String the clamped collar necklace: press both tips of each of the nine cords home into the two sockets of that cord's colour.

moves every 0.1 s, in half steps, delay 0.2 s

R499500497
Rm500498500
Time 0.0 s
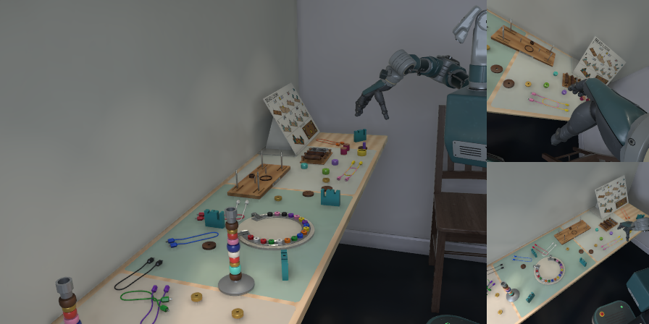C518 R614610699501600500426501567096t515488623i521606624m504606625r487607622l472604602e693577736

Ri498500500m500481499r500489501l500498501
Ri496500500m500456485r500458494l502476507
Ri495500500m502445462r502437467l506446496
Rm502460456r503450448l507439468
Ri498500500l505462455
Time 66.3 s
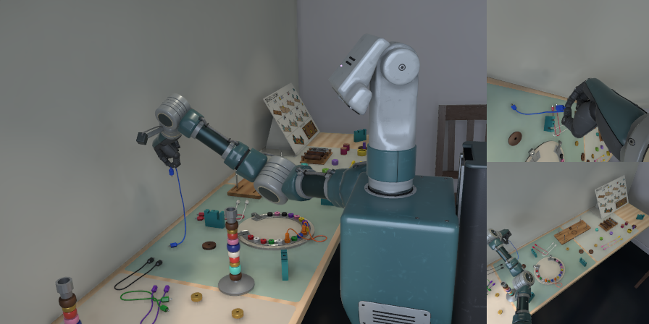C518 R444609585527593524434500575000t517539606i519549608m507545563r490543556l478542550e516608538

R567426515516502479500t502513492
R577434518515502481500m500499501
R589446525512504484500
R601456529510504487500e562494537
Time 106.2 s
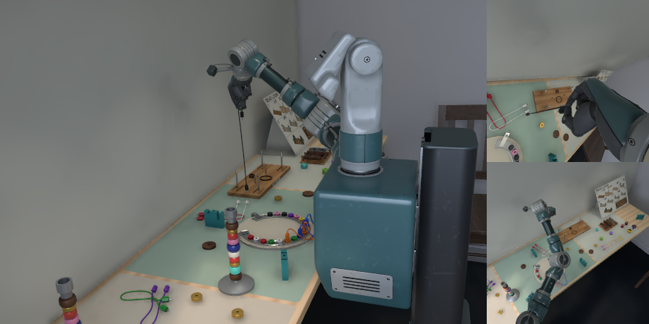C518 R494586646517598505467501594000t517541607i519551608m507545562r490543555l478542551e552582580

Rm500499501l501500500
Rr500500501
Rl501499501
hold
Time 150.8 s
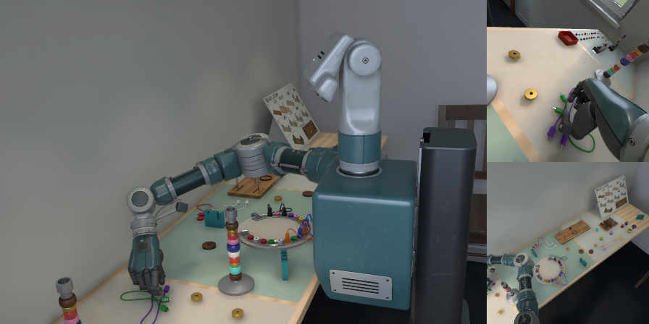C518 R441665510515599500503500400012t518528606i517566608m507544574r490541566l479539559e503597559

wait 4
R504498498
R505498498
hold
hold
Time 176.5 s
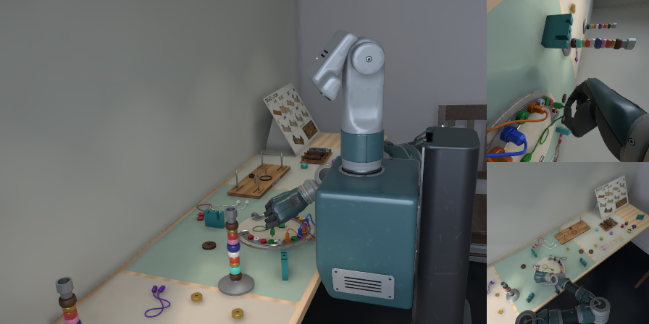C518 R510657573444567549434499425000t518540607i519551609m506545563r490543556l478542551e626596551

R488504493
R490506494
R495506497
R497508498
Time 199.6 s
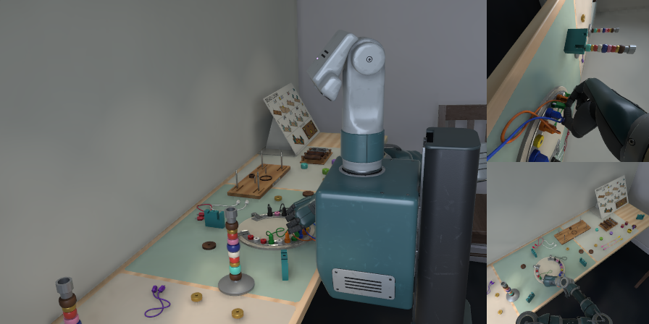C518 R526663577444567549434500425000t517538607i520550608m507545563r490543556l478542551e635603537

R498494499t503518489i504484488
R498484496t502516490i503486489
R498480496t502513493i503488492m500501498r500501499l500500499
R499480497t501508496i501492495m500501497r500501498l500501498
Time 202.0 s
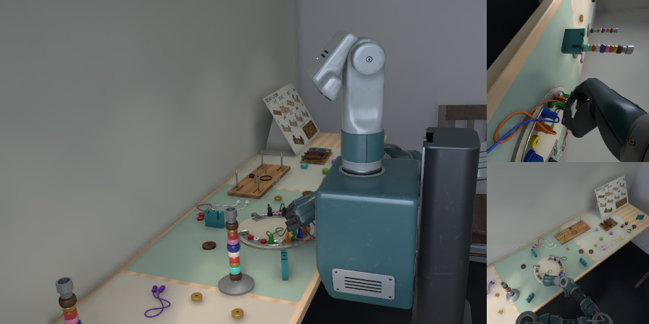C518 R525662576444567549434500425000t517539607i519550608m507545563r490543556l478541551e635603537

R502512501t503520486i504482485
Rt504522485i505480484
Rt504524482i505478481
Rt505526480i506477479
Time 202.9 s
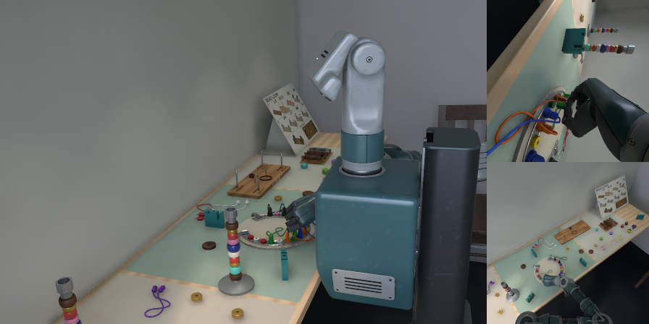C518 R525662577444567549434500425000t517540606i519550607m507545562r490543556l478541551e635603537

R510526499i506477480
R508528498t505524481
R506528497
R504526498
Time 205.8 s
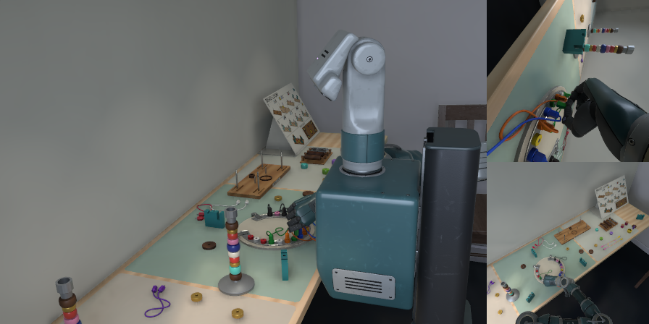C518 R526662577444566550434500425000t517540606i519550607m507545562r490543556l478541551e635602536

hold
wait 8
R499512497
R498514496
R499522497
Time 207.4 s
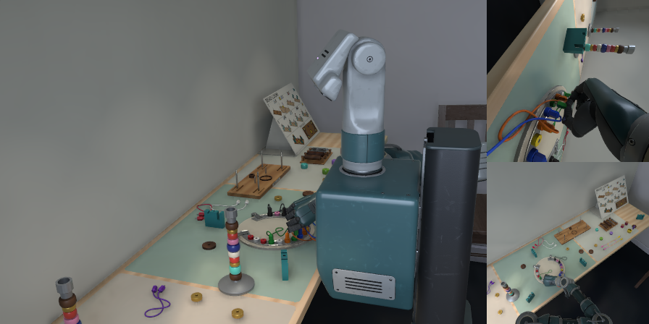C518 R526662577444566550434501425000t517540606i519550607m507545562r490543556l478541551e635603537

hold
Rt506524482
R509532492
hold
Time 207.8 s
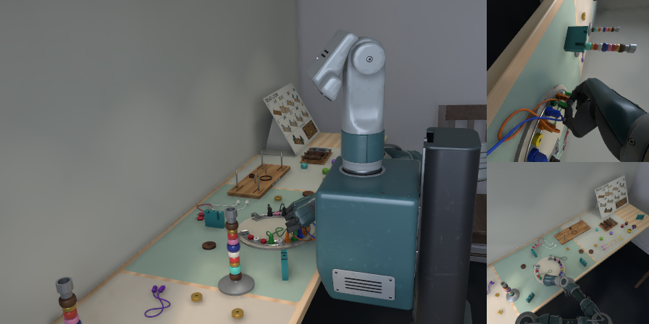C518 R525663578444566550434501425000t516540605i519550607m507545562r490543556l478541551e634603538

hold
R508528486
R509528484
R510532487
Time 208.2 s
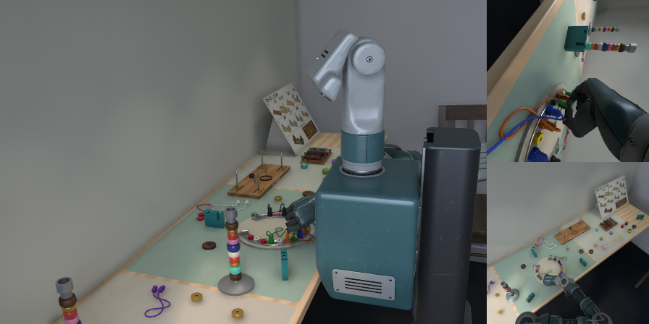C518 R525663578444566550434501425000t516540605i519550607m507545562r490543556l478541551e634603538

R509536489
hold
R509536489
hold
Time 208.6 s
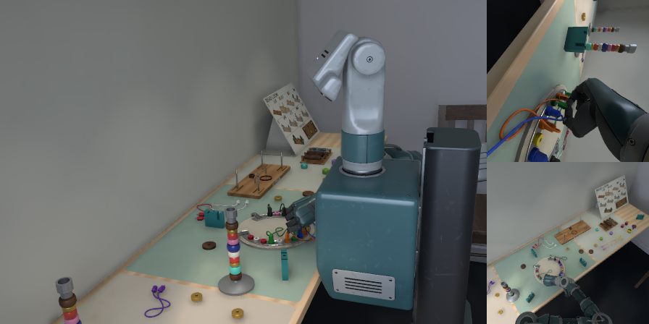C518 R526663578444566550434501425000t516540605i519550607m507545562r490543556l478541551e634603537

hold
R507522488
R505508487
R501502489
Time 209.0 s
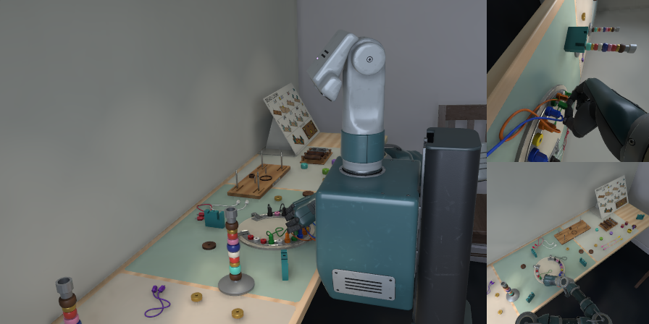C518 R525663578444566550434501425000t515540605i519550607m507545562r490543556l478541551e634603537

R498498496
hold
Rt505521485i505480484r500501499l500501499
R498498496t505517488i504483487m500501499r500501498l500501498
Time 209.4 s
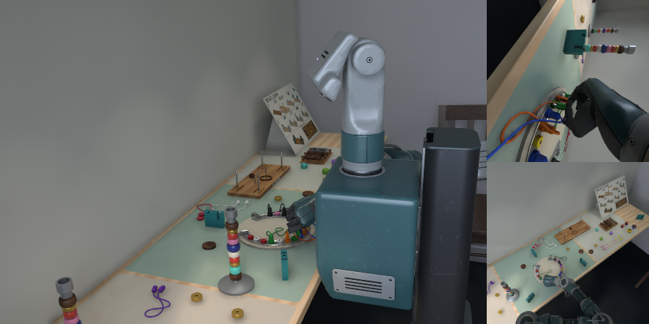C518 R526663577445567549434500425000t516540606i519550607m507545562r490543556l478541551e635602537

Rt504513492i503487491m500501498
Rt503511494i502489493m500500499
R500496496t503509495i502491494l501500501
R503492495t503507496i502493495m500499501r500500501
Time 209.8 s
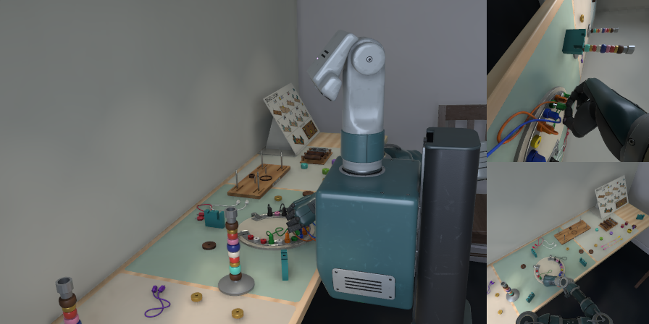C518 R526662576444567549434500425000t516540606i519550608m507546561r490544555l477542550e635602537

R503486495t503506497i501494496
R500484496t502505497m500500501
R497484498t503503498i501497498m500500502r500499501l501499501
R497486501m500499504r500498503l501498502
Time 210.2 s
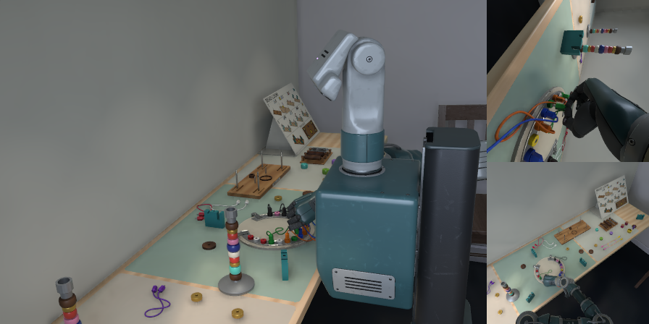C518 R526660576444567549434500425000t515539607i519550608m507545562r490544555l478542550e636602536

R497492501m500499504l501498503
Rm500499504r500499503
Rl500500502
hold
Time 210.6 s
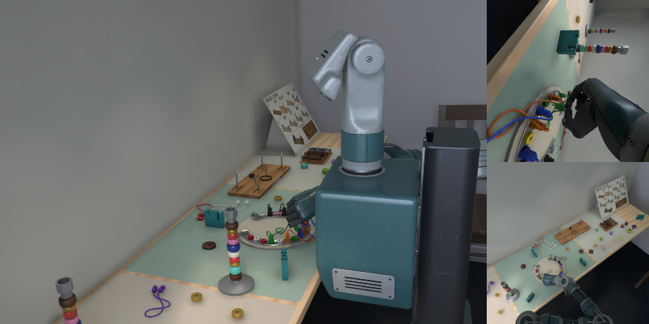C518 R526658576444567549434500425000t515538607i520550608m507544566r490542558l479540553e636600535

R498502499
R497506498
R495512497
R495514497r500500501
R497512498
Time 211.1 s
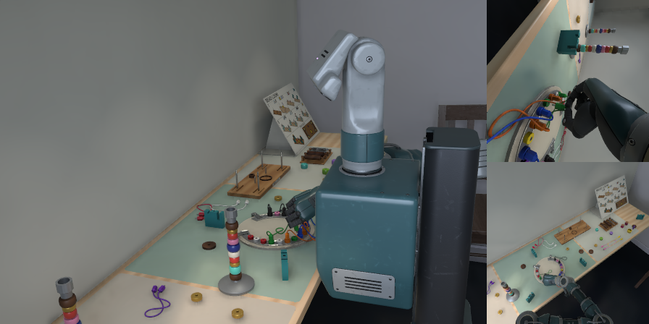C518 R526658576444567549434500425000t515538607i520550608m507544567r490542560l479540554e636601536

R496508500
R496506500
hold
hold
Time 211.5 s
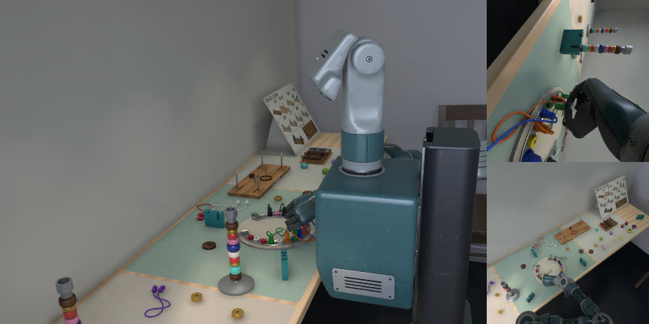C518 R525661576444567549434500425000t515538607i520550608m507544567r490542561l479540554e635602537

hold
R499502497
R499504497
hold
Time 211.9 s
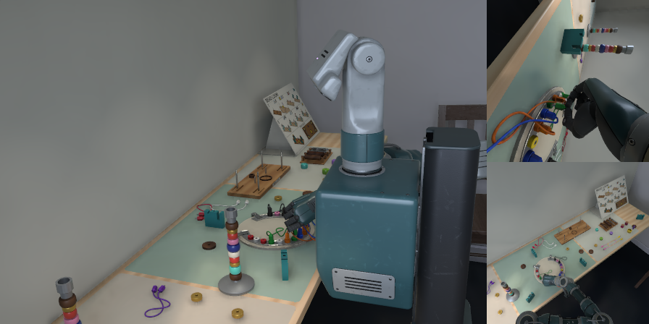C518 R525661576444567549434500425000t515538607i520550608m507544567r490542561l479540554e635602537

R498502499
hold
hold
hold
Rt502505498i500496497
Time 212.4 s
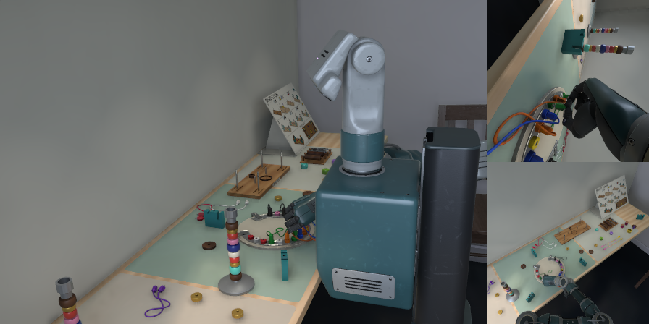C518 R525662576444567549434500425000t515538607i520550608m507544567r490542561l479540554e635602537

Rt503505498r499500499
Rm500500499l500500499
Rt503504499i501496498
Rm499500500l501500500
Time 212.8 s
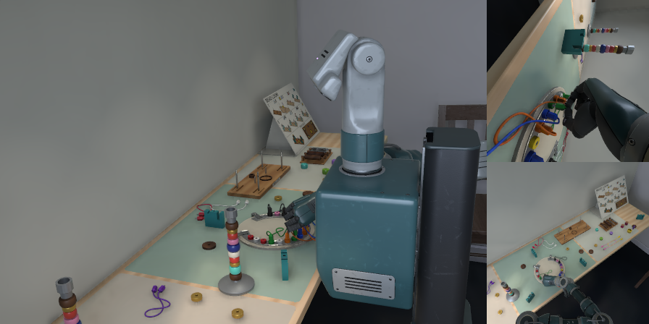C518 R525662576444567549434500425000t515538607i519550608m507544567r490542560l478540554e635602537

R498496496
R497494498t503504498m500500501r500500501
R494494499
R491498500
R492502498
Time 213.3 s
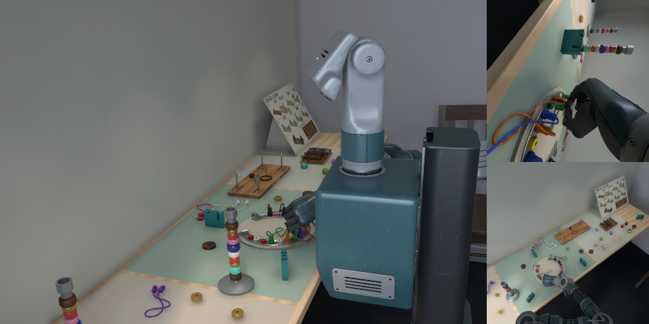C518 R525661576444567549434500425000t515538607i520550608m506544567r490541560l479541554e635602537

R497506498
R498504499
R498504499
hold
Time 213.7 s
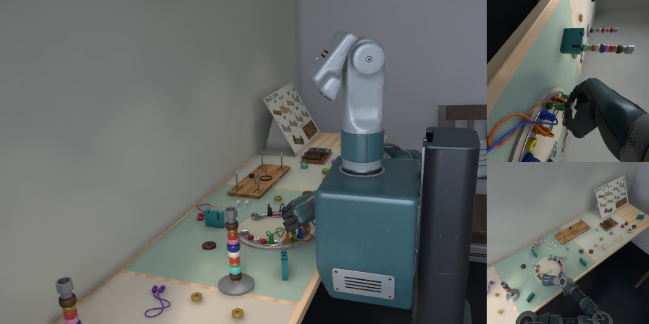C518 R524661576444567549434500425000t515538607i520550608m507544568r490541560l479540554e634602538

hold
R502500501
R504502500t503508496i501493495l500500501
R506504501t504515491i502487490r500500499l500499500
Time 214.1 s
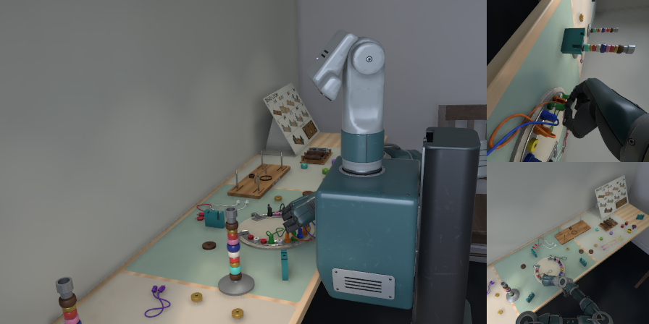C518 R524662576444567549434500425000t515538607i520550608m507544568r490541560l479540554e634602538

R504508500t505522485i504481484m500501499r500500498l500500499
R504510500t506525481i505478480m500500497r500501497l500501498
R504512500t507526480i506477479m500500497l501501498
Ri506477479m500500497r500501498l500501498
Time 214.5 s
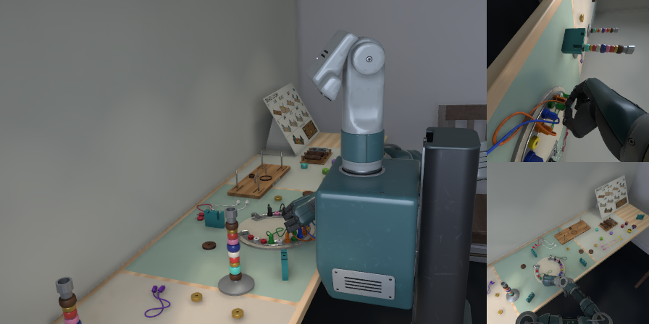C518 R525662576444566549434500425000t515539606i520550608m507544567r490541560l478540554e635603537

Rm500501498r500501498
R503510499
Rl500500499
Rm500500499
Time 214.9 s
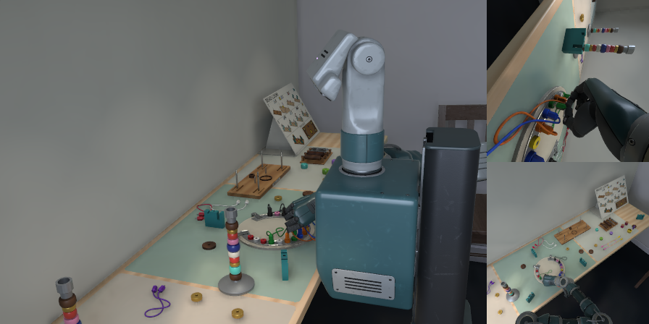C518 R525662576444566549434500425000t515540606i519550608m507544564r490543557l478541552e635603537

R501504498
R499500497
R498496496
R497492494
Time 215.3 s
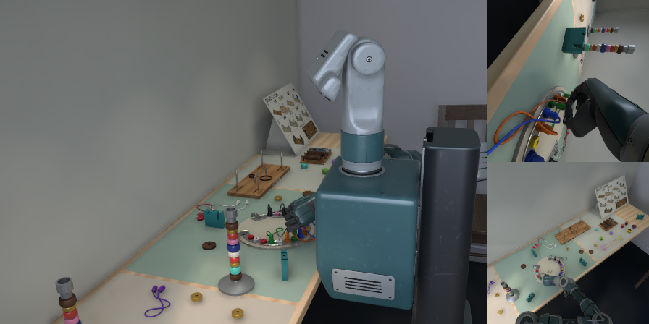C518 R525662577444567549434500425000t515540606i519550608m507545563r490543556l478541551e635603537

Rt506523482i505478481
Rt506520486i505481485
Rt505516489i504484488m500501499r500501498l500501499
Rt504513492i503488491
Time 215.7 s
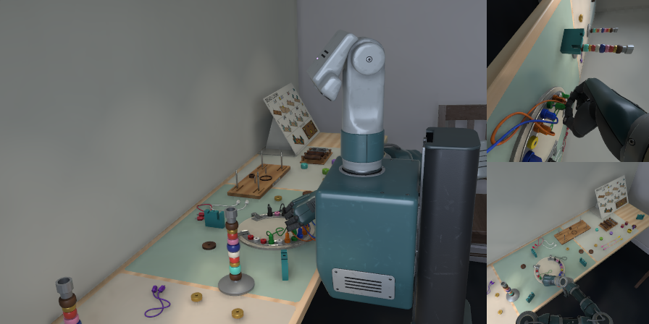C518 R525661576444567549434500425000t515540606i519550608m507545562r490543556l478541551e635602537

Rr500500499
hold
Rm500499501r500500501l501500501
hold
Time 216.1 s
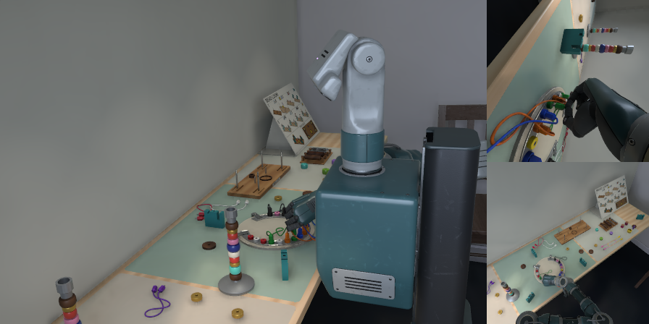C518 R525661576444567549434500425000t515540607i519550608m507546562r490544555l477542550e635602537

R496500500
R493500501
hold
R497502498e497498505
R499504497
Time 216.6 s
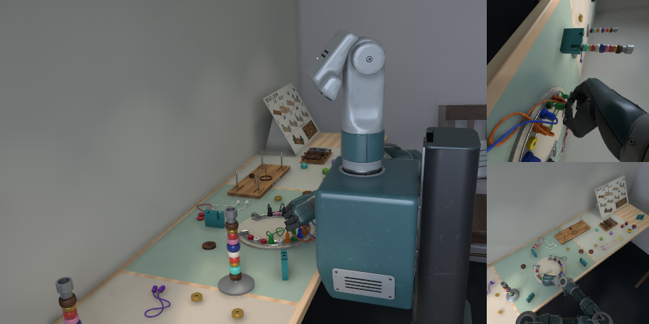C518 R524661576444567549434500425000t515540607i519550608m507545562r490544556l478542551e634602538

R498506499
hold
hold
Rt505516490i504485489
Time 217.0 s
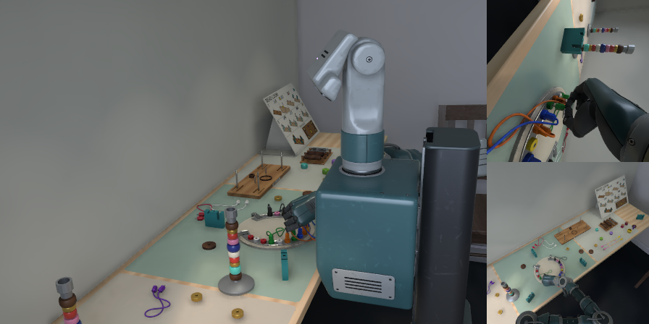C518 R524662576444567549434500425000t515540606i519550608m507545562r490544556l478542551e634601538

Rt505518488i504483486
Rt506520486i505481484
Rt506524483i505479481
R499498497t507525480i506477478
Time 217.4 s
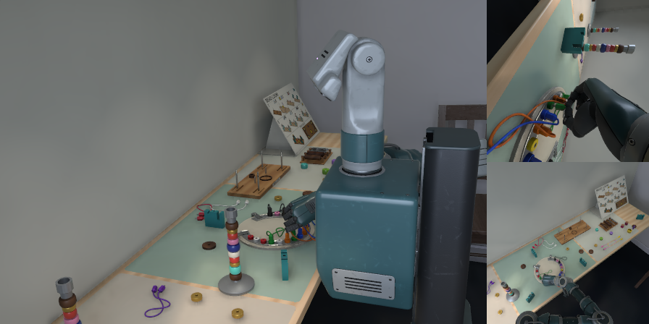C518 R524662576444567549434500425000t515540606i519550608m507545562r490544556l478542551e634601539

R499494497
R497494498t506524482i505478480
R495496497t505520486i504482485m500501499r500500499l500500499
Rt505516489i504485488m500501498r500501498
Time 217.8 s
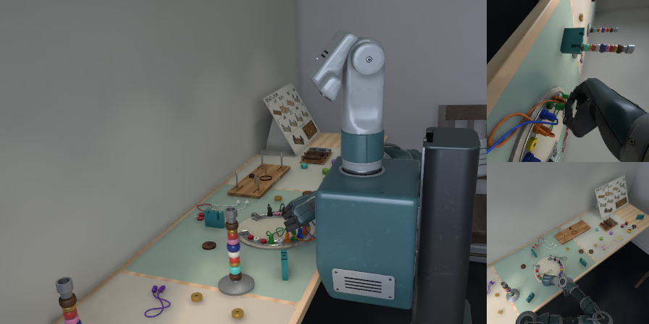C518 R524661576444567549434500425000t515540606i520549608m507545562r490544556l478542551e634601538

Rt504513492i503488491m500501499
R498502499r499500500
Rm500500501l501500501
R498504499
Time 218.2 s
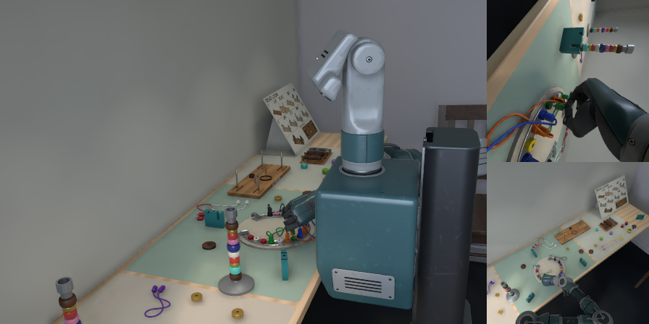C518 R524661576444567549434500425000t515540607i519549608m507546561r490544554l478542550e634601539

Rm500499501
R498504499
R500504500t504515491i503487490
Rt505517489i504484488
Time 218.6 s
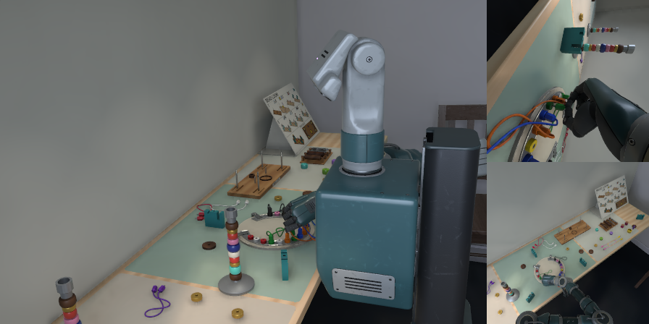C518 R524662576444567549434500425000t515540607i519549608m507545562r489544555l478542550e634601539

Rt505518488i504484487r500499501
Rm500500501l500499501
Rt505519487i504483486
R501502498m500500502r500500501
R501504498t505520486i504482485l501500501
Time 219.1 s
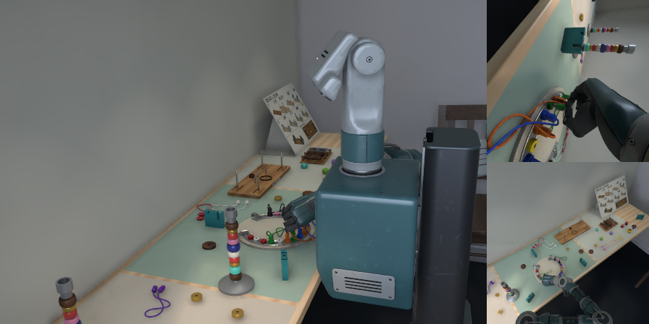C518 R524662576444567549434500425000t515540607i519549608m507545563r489543556l478542551e634601539

R503506499
R504508500
R506508501t505518488i504484487
R506508501t504515490i503486489m500500501r500499501l501499501
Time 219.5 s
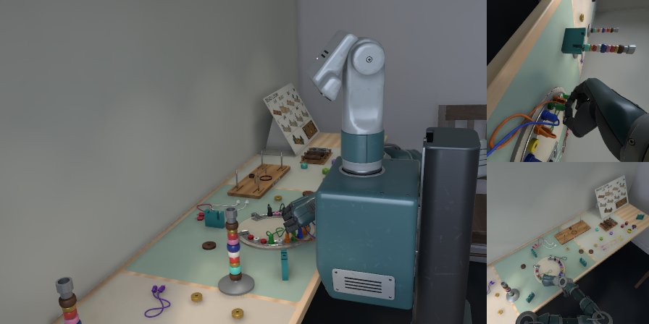C518 R524662576444567549434500425000t515540606i520549608m507545564r490543557l478542552e634602538

R506510501t504513492i503487491m500499502
Rt503510494i502490493r500499502l501499502
Rt503507496i501493495m500499503r500499502
Rt503505498i501495497r500499503l500500502
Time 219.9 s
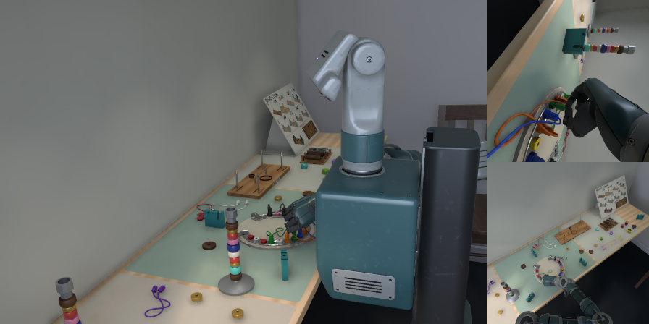C518 R525663576444566549434500425000t515540606i519550608m507544566r490542558l479541553e634602537

Rm499500503l500500502
Rt503506497i500493496
Rt503507497r500500501
Rt504508496i502492495
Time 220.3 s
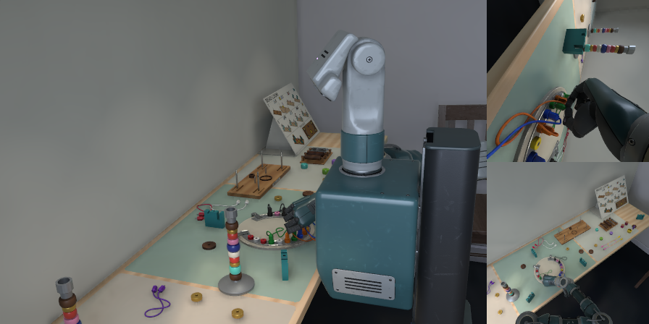C518 R525663576444567549434500425000t515539607i519550608m506543569r490541561l478540555e635602537

R500508500i502491495
R503516499t504509495i502491494
R504522500t504510495i502490494
R504524500r500500499
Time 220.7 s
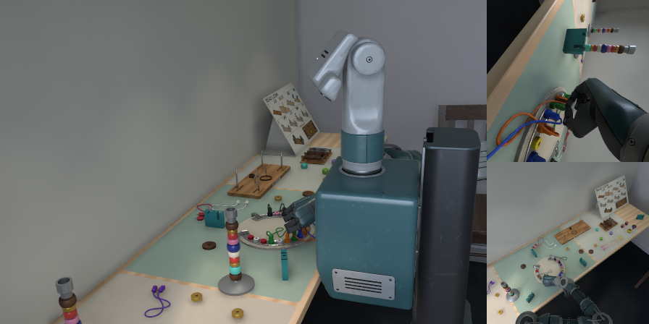C518 R525663576444566549434500425000t514539607i519550608m506543569r490541562l478540556e635603537

R504522500i502489493
R506520501t505511494m500500499
Ri503488492l501500499
Rt506512494i503487491
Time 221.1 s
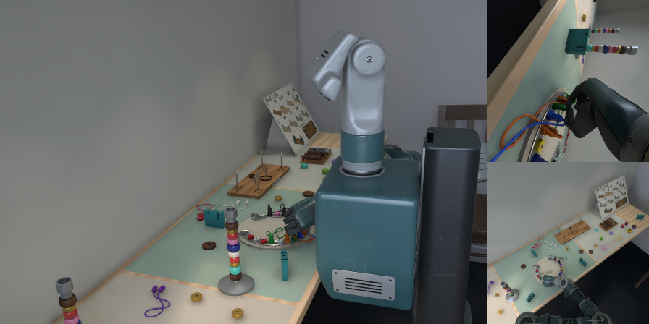C518 R525664576444566549434500425000t513540606i519551608m506544569r490541561l478540556e634604537

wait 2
R504510500t506513493i503485490m500500499r500500499
R503500499
R500494500t507514492i504484489l500500499
R500490500t506515491i503484488r500501499
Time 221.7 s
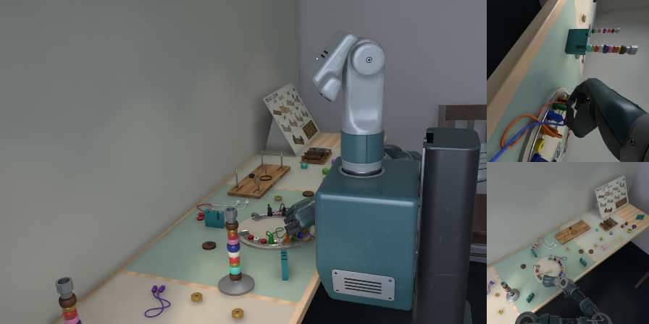C518 R525664576444567549434500425000t513541606i519551609m506544568r490541561l479540555e634604537

R500490500i504484487
Rt506516490i504484487m500501499
Ri504483486m500501498r500500499l500501499
Rt505513492i503486489m500500497r500501498l500501498
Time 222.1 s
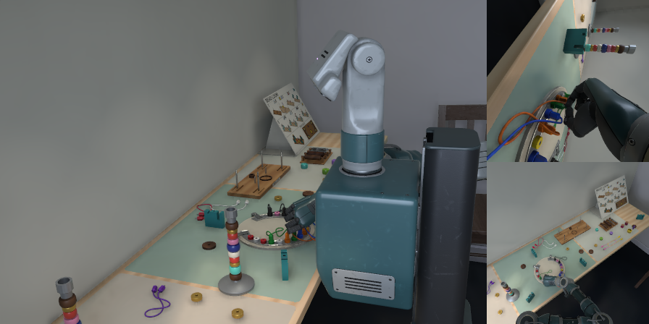C518 R526663576444567549434500425000t514541606i519551609m506544567r490542560l479540554e635603537

Ri503486490m500500497r500501497
Rm500501498l500501498
hold
Rm500501499
R498496499m500500499r500501499
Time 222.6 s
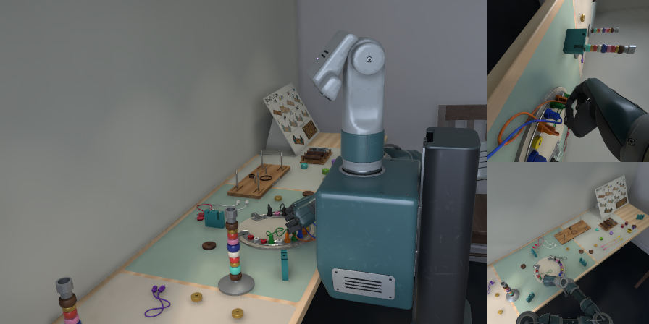C518 R525663576444567549434500425000t514541606i519550609m506545564r490543557l478541552e635602537

hold
R498494499
R498500499i503485489
Rt506515490i504484487
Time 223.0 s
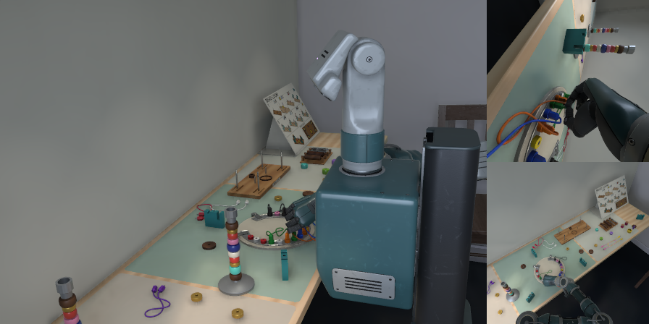C518 R525663576444567549434500425000t514541606i519550609m506545563r490543556l478542551e635602537

R497500498
hold
Ri504485488
hold
Rt506515491
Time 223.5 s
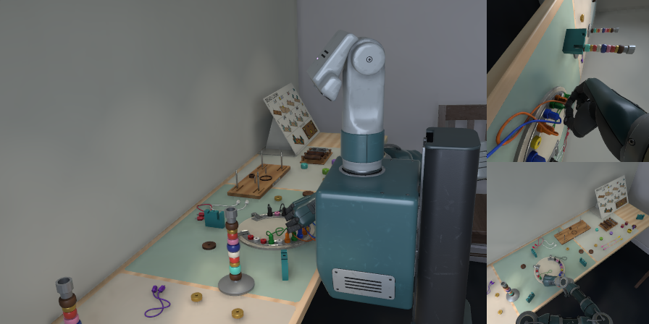C518 R525663576444567549434500425000t514540606i519550609m506545562r490543556l478542551e635602537

Rt505508494i502493492m500499503r500499502l500500501
Rt504497498i500505497m500500505r500498506l501498505
Rt504490500i499514499m500499511
R498496499t504488502i498515501l501498506
R499490497t501491502i498510502r500500502
R498480496t500497501i499503501r500500502
R488464493497502498500l500500502
